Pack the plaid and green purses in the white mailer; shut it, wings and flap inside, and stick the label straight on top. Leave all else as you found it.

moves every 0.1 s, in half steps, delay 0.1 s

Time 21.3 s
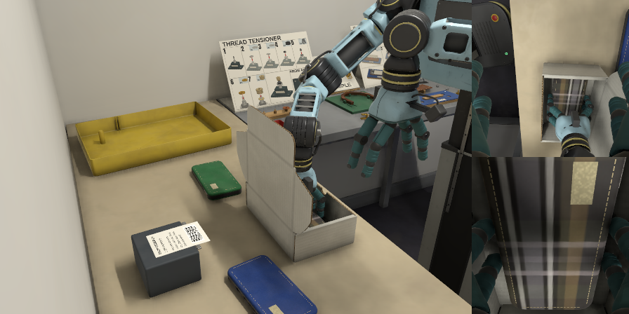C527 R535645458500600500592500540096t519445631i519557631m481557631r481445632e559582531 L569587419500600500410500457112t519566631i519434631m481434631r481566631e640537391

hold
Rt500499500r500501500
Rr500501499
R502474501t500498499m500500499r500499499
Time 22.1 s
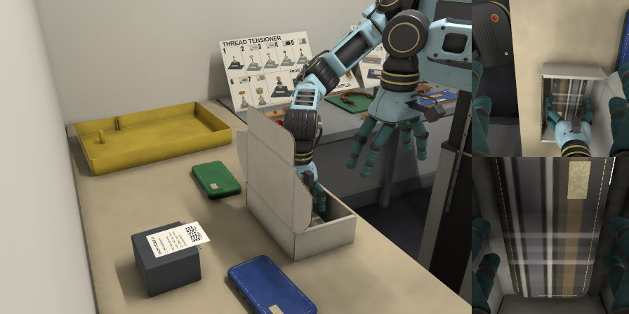C527 R535638458500600500592501540103t519440631i519559632m481559632r481442632e557581532 L569587419500600501410500457112t519566631i519434631m481434631r481566631e640537391

R520426511t500499500m500501500r500498500
R511464506t500499500i500501500m500501500
Rr500499500
hold
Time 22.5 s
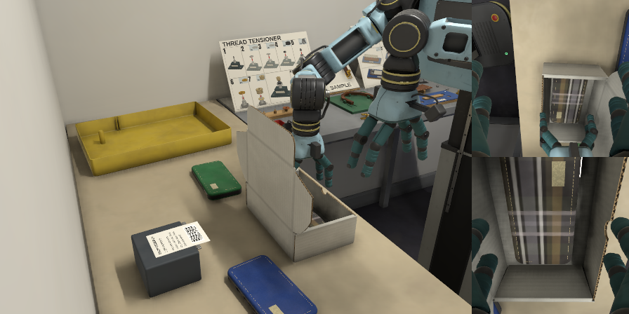C527 R538624460499600500592501540105t519439631i519560631m481560631r481439631e555579534 L569587419500600500410500457112t519566631i519434631m481434631r481566631e640537391

hold
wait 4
R504500501
hold
hold
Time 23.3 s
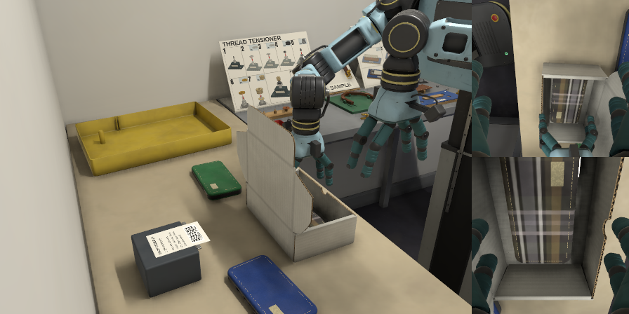C527 R538623460500600500592500540106t519439631i519561631m481561631r481439631e555578534 L569587419500600500410500457112t519566631i519434631m481434631r481566631e640537391

R502498501
hold
R500498510t500495500i500505500m500505500r500495500
R490498546
R479498592
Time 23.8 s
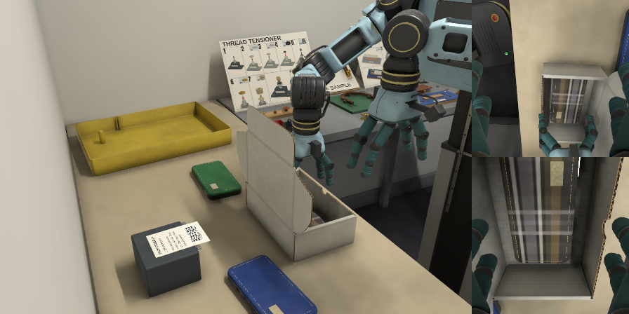C527 R538623460500600500592500540108t519438631i519562631m481562631r481438631e555578534 L569587419500600500410500457112t519566631i519434631m481434631r481566631e640537391

R470500628500502500500m500502500
R466500645
R465500650
R465498650
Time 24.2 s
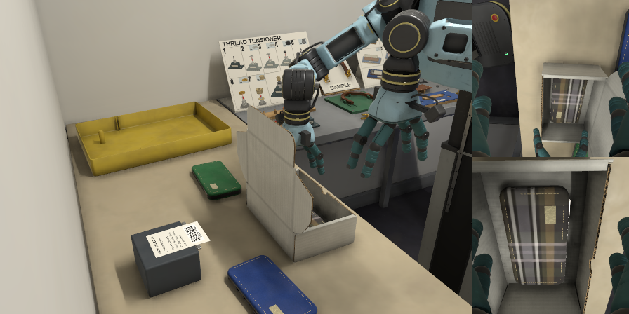C527 R534623476499600499592501539112t519434631i519566631m481566631r481434631e554578551 L569587419500600501410500457112t519566631i519434631m481434631r481566631e641537391

R460498646
R453498642501502498500
R435498633
R415498619
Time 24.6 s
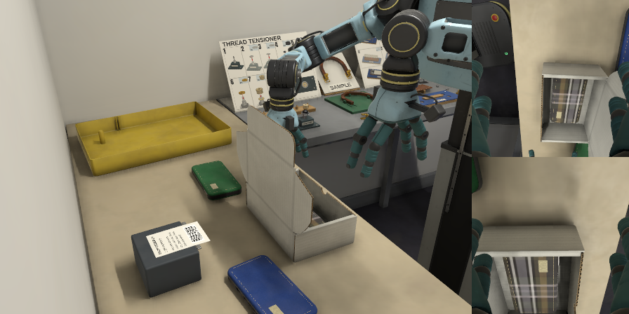C527 R526623503500600499592501539112t519434631i519566631m481566631r481434631e557570576 L569587419500600501410500457112t519566631i519434631m481434631r481566631e640537391

R394498597
R378498576
R364498549502502501500
R358498521
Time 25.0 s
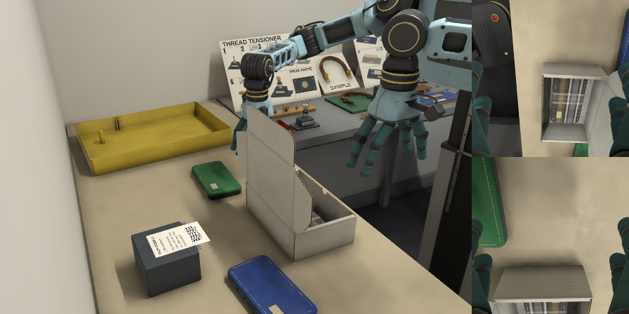C527 R509623518501600499592499538112t519434631i519566631m481566631r481434631e556566578 L569587419500600500410500457112t519566631i519434631m481434631r481566631e640537391

R368500481
R384510449
R420544439
R454578449
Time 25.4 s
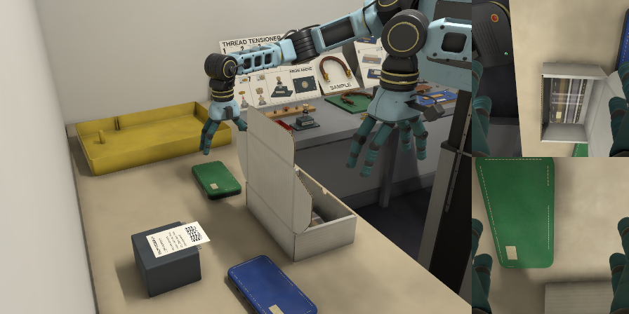C527 R490624518502600499593499537112t519434631i519566631m481566631r481434631e550567564 L569587419500600500410500457112t519566631i519434631m481434631r481566631e640537391

R483572470
R496546486
hold
hold
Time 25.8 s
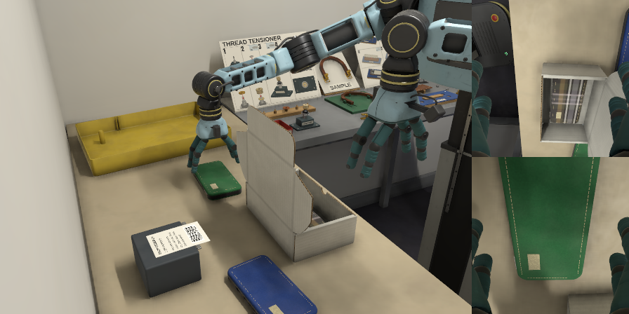C527 R483634511501600499593499537112t519434631i519566631m481566631r481434631e549569551 L569587419500600500410500457112t519566631i519434631m481434631r481566631e641537391

hold
hold
hold
hold
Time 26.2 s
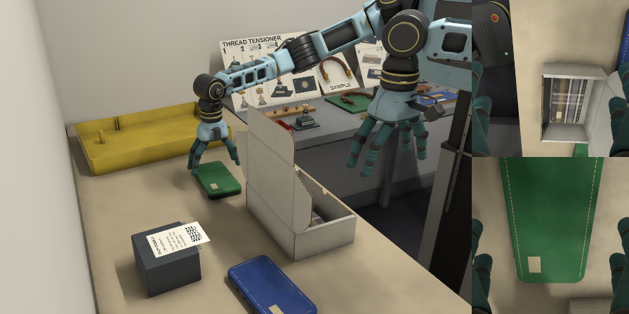C527 R483635511500600500593500537112t519434631i519566631m481566631r481434631e549569550 L569587419500600500410500457112t519566631i519434631m481434631r481566631e640537391

R504496498500502500500
hold
hold
hold
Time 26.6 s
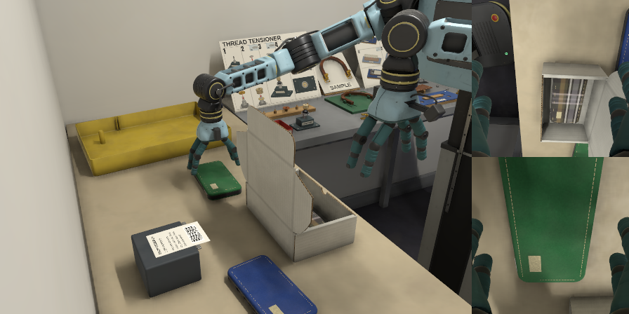C527 R483635511500600500593500537112t519434631i519566631m481566631r481434631e549569550 L569587419500600500410500457112t519566631i519434631m481434631r481566631e641537391

R504520501
R504544501
R506562502
R504564501
R504546501
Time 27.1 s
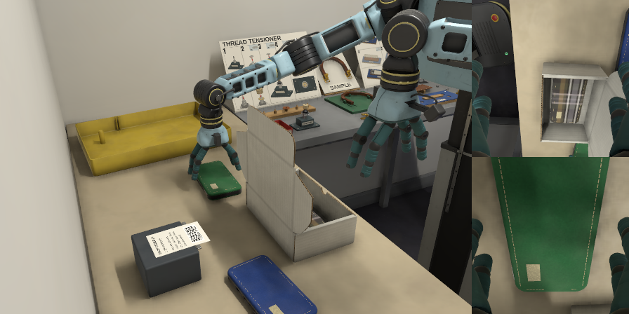C527 R483641511501600500593499537112t519434631i519566631m481566631r481434631e549570548 L569587419500600500410500457112t519566631i519434631m481434631r481566631e640537391

hold
hold
hold
hold
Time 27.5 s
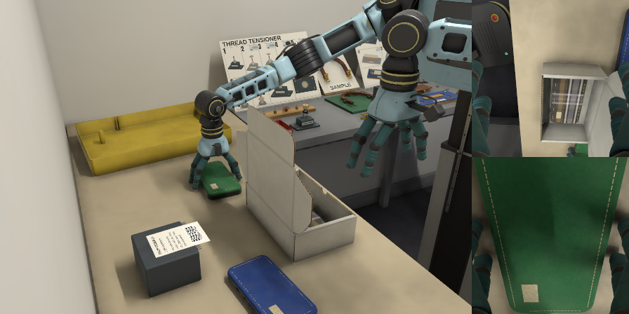C527 R483647511501600500593500537112t519434631i519566631m481566631r481434631e550572545 L569587419500600500410500457112t519566631i519434631m481434631r481566631e640537391

hold
Rt500512500i500488500m500488500r500512500
hold
Rt500511500i500489500m500489500r500511500
Rt500501500i500498500m500497500r500502500
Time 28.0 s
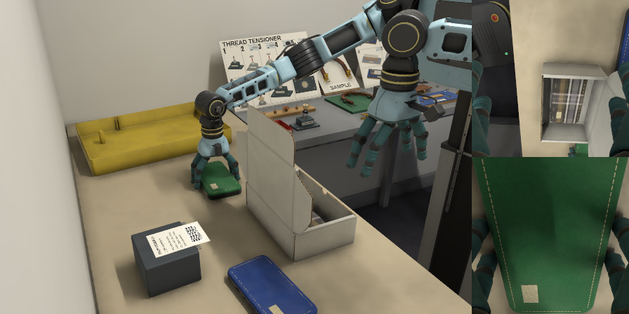C527 R483647511500600500593500537096t519444631i519557632m481557631r481444632e550572545 L569587419500600500410500457112t519566631i519434631m481434631r481566631e640537391

Rt500510502i500483503m500483503r500516503
Rt500520502i500468502m500468502r500531502
Rt500526502i500460500m500460500r500539500
Rt500525501r500539499
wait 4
R504488501
R504470501
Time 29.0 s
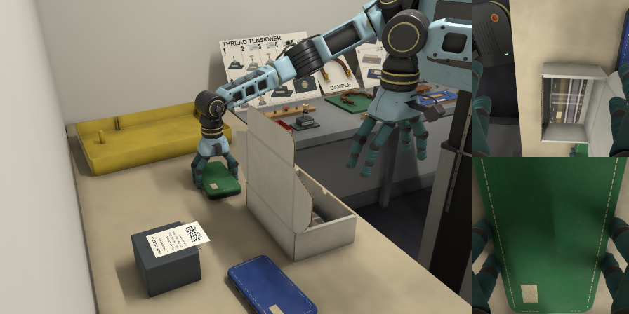C527 R483647511500600500593500537092t519446632i519554632m481554632r481446632e550572545 L569587419500600500410500457112t519566631i519434631m481434631r481566631e640537391

R503436500
R503400500
R513380513e495480553
R528384536500498500500
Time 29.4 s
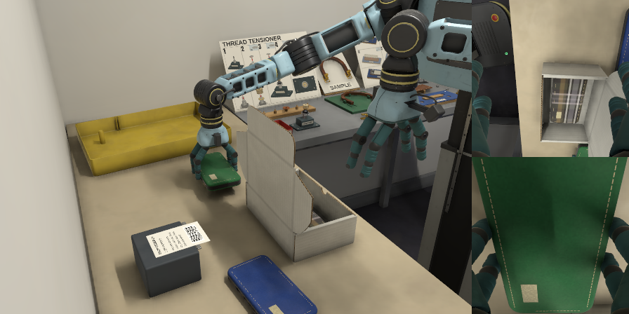C527 R483637511500600500593500537092t519446632i519554632m481554632r481446632e549570549 L569587419500600500410500457112t519566631i519434631m481434631r481566631e641537391

R555410553
R588446557
R621474542501498498500
R641490518
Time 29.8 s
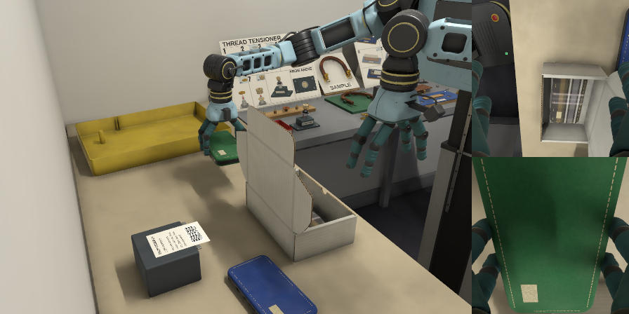C527 R492623518499600499593501537092t519446632i519554632m481554632r481446632e551568565 L569587419500600501410500457112t519566631i519434631m481434631r481566631e641537391

R648494487
R644498458
R631498429501498496500
R615500405
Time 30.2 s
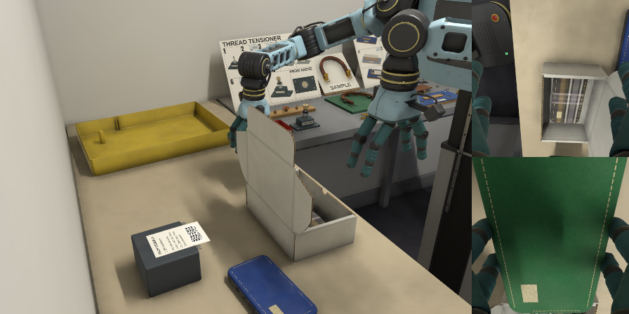C527 R514623516498600500593501538092t519446632i519554632m481554632r481446632e557567579 L569587419500600500410500457112t519566631i519434631m481434631r481566631e641537391

R594498386500498497500
R573498371
R558498361498498499500
R547496355
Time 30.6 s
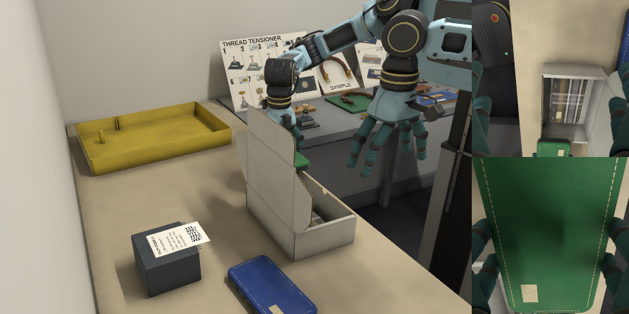C527 R528623498500600501592500539092t519446632i519554632m481554632r481446632e556573571 L569587419500600500410500457112t519566631i519434631m481434631r481566631e640537391

R543496354
R542496355
R535500363499498502500
R521508374
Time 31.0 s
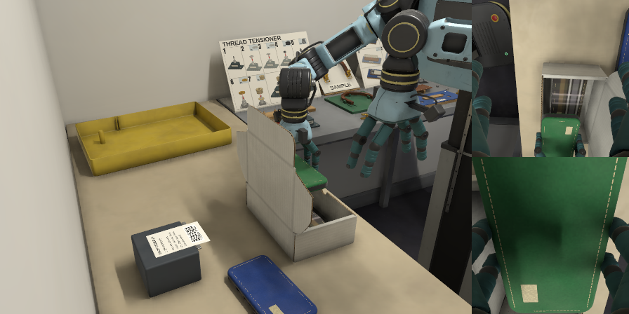C527 R535623472500600501592499539092t519446632i519554632m481554632r481446632e554579545 L569587419500600500410500457112t519566631i519434631m481434631r481566631e640537391

R509512404
R503508443
R502504476
hold
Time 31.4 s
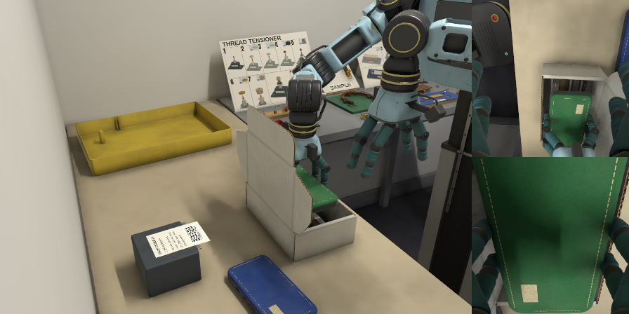C527 R536625459500600501592500540092t519446632i519554632m481554632r481446632e555578533 L569587419500600500410500457112t519566631i519434631m481434631r481566631e640537391

hold
hold
hold
hold
hold
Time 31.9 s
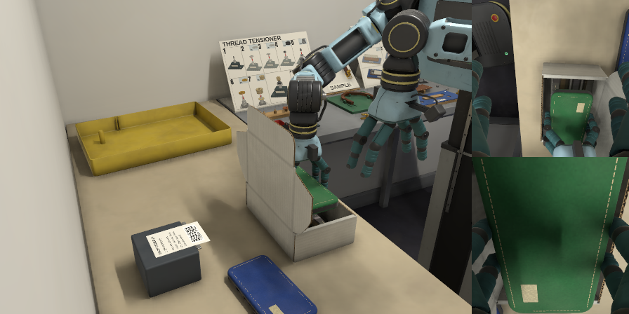C527 R536625459500600500592500540092t519446632i519554632m481554632r481446632e555578533 L569587419500600500410500457112t519566631i519434631m481434631r481566631e641537391

R500498503
hold
R500500503
hold
hold
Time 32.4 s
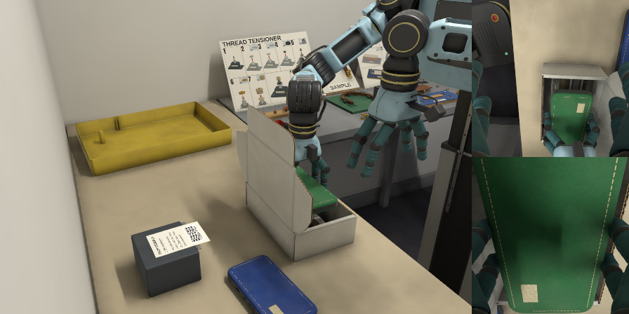C527 R536625459500600500592500540092t519446632i519554632m481554632r481446632e555578533 L569587419500600500410500457112t519566631i519434631m481434631r481566631e640537391

R497536500
R496572499
R496590499
R497580500
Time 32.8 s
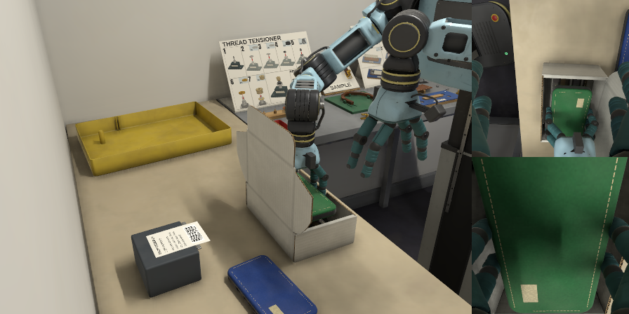C527 R535632459500600500592500540092t519446632i519554632m481554632r481446632e556579533 L569587419500600500410500457112t519566631i519434631m481434631r481566631e640537391

R502552501
R503526503
hold
hold
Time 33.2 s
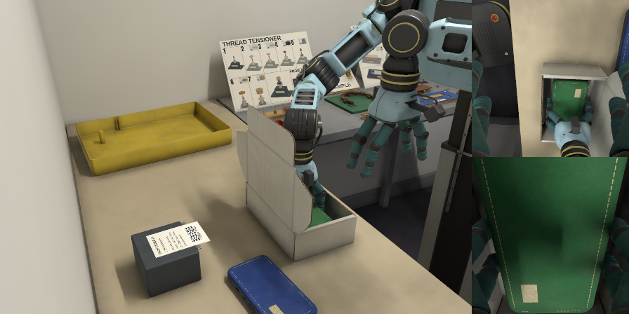C527 R535640459500600500592500540092t519446632i519554632m481554632r481446632e558582532 L569587419500600500410500457112t519566631i519434631m481434631r481566631e640537391

R502500501
hold
Rt500513502i500481502m500481502r500520502
R502500501500500500500t500499500i500499500m500499500r500499500
Rt500498500i500502500m500502500r500498500
Rt500497500i500503500m500503500r500497500
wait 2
Rt500498500
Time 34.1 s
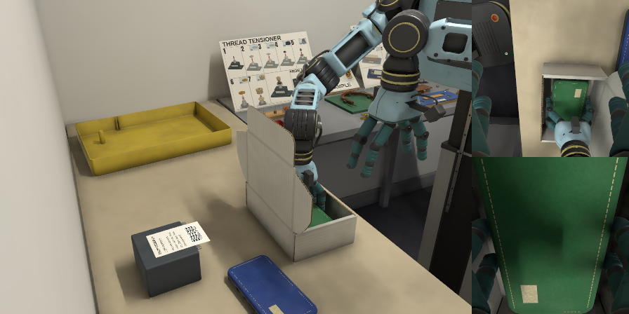C527 R535641459500600500592500540100t519442632i519558632m481558632r481442632e558582532 L569587419500600500410500457112t519566631i519434631m481434631r481566631e640537391

Rt500498500i500501500m500502500r500499500
R502478501i500502499r500498499
R502444501t500499499m500502499r500498499
R507414504i500502499r500498499
R521398509t500499500e486484507
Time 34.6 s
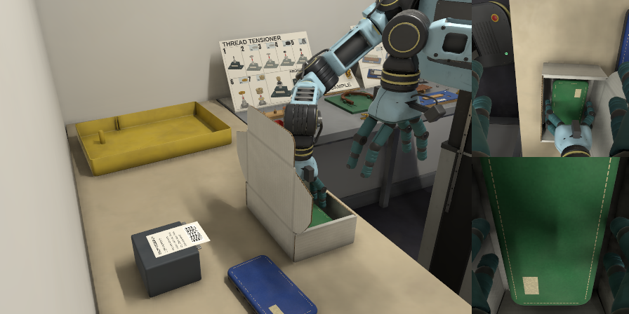C527 R535634459500600500592500540104t519440631i519560631m481560631r481440631e556580533 L569587419500600500410500457112t519566631i519434631m481434631r481566631e640537391

R525414513t500499500m500501500
R521444509
hold
hold
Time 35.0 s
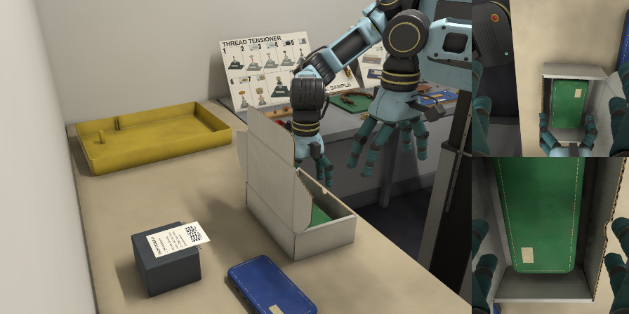C527 R538623460500600500592501540105t519439631i519561631m481561631r481439631e555579535 L569587419500600500410500457112t519566631i519434631m481434631r481566631e640537391

R502496501
hold
R501494508t500506500i500494500m500495500r500506500 L499500502500500503500t500494500i500506500m500506500r500494500
R493478543495500503500t500512500i500488500m500489500r500512500 L480502499503500515500t500488500i500512500m500512500r500488500
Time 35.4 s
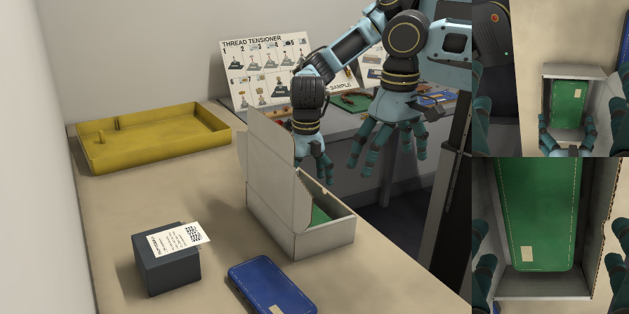C527 R538623460500600500592500540105t519439631i519561631m481561631r481439631e555579534 L569587419500600500410500457112t519566631i519434631m481434631r481566631e640537391

R482458584488502505500t500512500i500488500m500489500r500512500 L457504498507500532500t500488500i500512500m500512500r500488500
R473444618482502509500t500511500i500489500m500489500r500511500 L440508497511500543500t500489500i500511500m500511500r500489500
R470438634481502510500t500512500i500488500m500489500r500512500 L429508498512500549500t500489500i500511500m500511500r500489500
R469436638481502510500t500512500i500488500m500489500r500512500 L417510497512500549500t500489500i500511500m500511500r500489500
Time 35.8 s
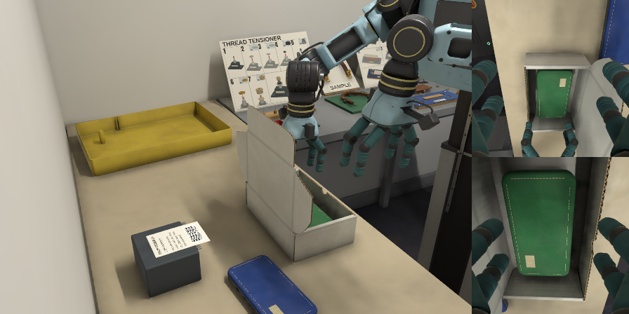C527 R535617473496600493592506539078t519454631i519548631m481549631r481453631e554578547 L562588418485599505411488456088t519551631i519447631m481447631r481553631e642539390

R470432636482502509500t500512500i500488500m500489500r500511500 L404512494510500545500t500489500i500511500m500511500r500489500
R471424629480502509500t500512500i500488500m500489500r500512500 L384516493507500532500t500489500i500511500m500511500r500489500
R470416615475502511500t500512500i500488500m500489500r500512500 L374516492t500489500i500511500m500511500r500489500
R454408578474502512500t500510500i500488500m500489500r500512500 L397520496t500488500i500511500m500511500r500489500
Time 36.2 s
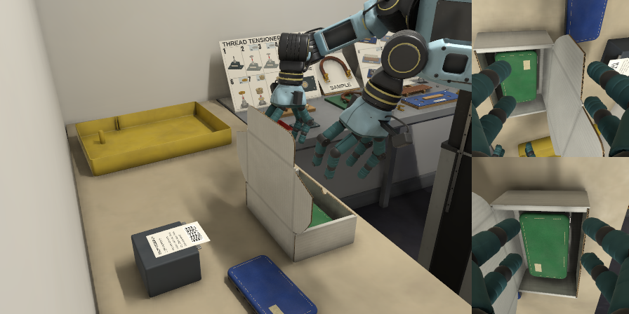C527 R530606494490598481592516536049t519469631i519534631m481536632r481466631e555571572 L545590418465593510415473455062t519537631i519460631m481460631r481540631e640543391

R432408535473502514500t500505500i500495500m500488500r500505500 L434518498t500488500i500512500m500512500r500488500
R412424484477502512500t500503500i500494500m500494500r500506500 L470514499t500494500i500512500m500512500r500488500
R400450446482502509500i500499500r500501500 Lt500495500i500506500m500506500r500494500
R400484423t500505499i500493498m500495498r500507498 Li500505500m500505500r500495500
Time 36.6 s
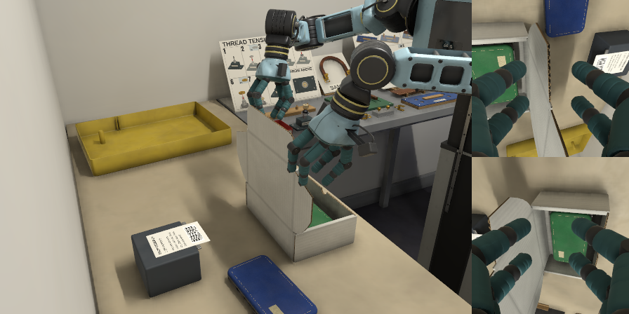C527 R516592497483593467591528531032t519476631i519525631m481526632r481475631e557563582 L534593417462592510416471455036t519526631i519474632m481474632r481526632e630545399

R408508419t500501500i500498500m500497500r500502500 Lt500494498i500506498m500506498r500494498
R439516439i500499500m500498500 Lt500499499i500502499m500502499r500498499
R468510466t500498500 Li500501500m500501500r500499500
Lt500502501
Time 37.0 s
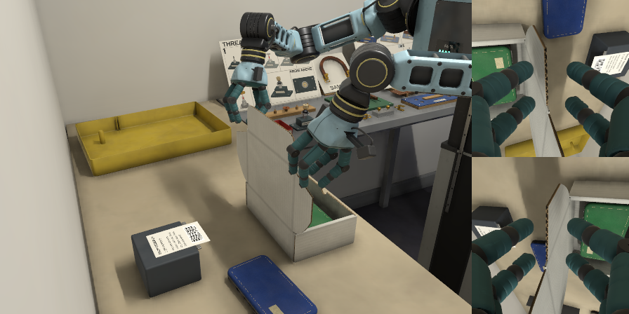C527 R504593487483592465591528531028t519478631i519522631m481523631r481477631e552567570 L533593417462592510416470455029t519522630i519478631m481478631r481523631e630545399

hold
hold
hold
hold
